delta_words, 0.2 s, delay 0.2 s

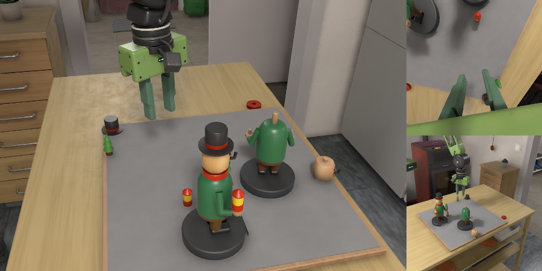R -78 370 611, 4 100 -4, -74 0 -68, 34. Camera 1319, 0 56 83, 100 0 0

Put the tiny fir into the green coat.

R left 59 down 24 away 15 tipnear 7 ccw 8 tipright 7
